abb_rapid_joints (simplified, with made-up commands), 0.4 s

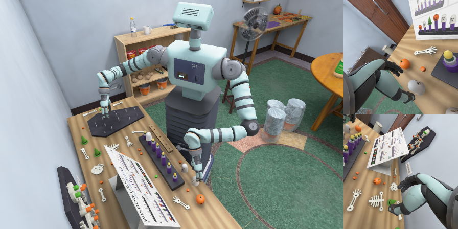R joints 9 62 3 118 93 -88 29, 422 -351 250, 0 0 -100, 91 42 0, 45, tips 12 11 104, 20 68 105, 5 68 105. L joints 37 40 -55 103 55 -120 143, 456 222 81, 0 1 -100, -71 -70 0, 57, tips 13 -4 105, 20 -74 106, 5 -74 105. Torso joints 332. Base. Camera 994 382 957, -67 -37 -65, -47 88 -2
T_ROB_R: MoveAbsJ [9.5,61.8,2.9,118.0,92.6,-88.0,28.5], v10, fine, tool0;
T_ROB_R: g_MoveTo 44.6;
T_ROB_R: Set_thumb [12.4,10.6,104.5];
T_ROB_R: Set_index [20.1,67.7,105.0];
T_ROB_R: Set_middle [5.2,67.9,105.2];
T_ROB_L: MoveAbsJ [36.5,40.3,-54.8,103.1,55.1,-120.0,142.6], v10, fine, tool0;
T_ROB_L: g_MoveTo 56.7;
T_ROB_L: Set_thumb [12.9,-4.4,104.7];
T_ROB_L: Set_index [19.7,-73.6,105.6];
T_ROB_L: Set_middle [5.3,-73.8,105.1];
Set_torso [332.0];
Set_base [0.0,0.0,0.0];

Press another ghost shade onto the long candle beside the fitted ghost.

T_ROB_R: g_MoveTo 44.9;
T_ROB_R: Set_thumb [12.6,9.9,104.4];
T_ROB_R: Set_index [20.1,67.8,105.0];
T_ROB_R: Set_middle [5.1,68.0,105.1];
T_ROB_L: MoveAbsJ [36.1,39.9,-55.4,101.7,53.5,-117.8,142.2], v30, fine, tool0;
T_ROB_L: g_MoveTo 56.9;
T_ROB_L: Set_thumb [13.0,-4.1,104.7];
T_ROB_L: Set_index [19.8,-73.5,105.6];
T_ROB_L: Set_middle [5.3,-73.3,105.3];
Set_base [0.0,-0.2,0.0];
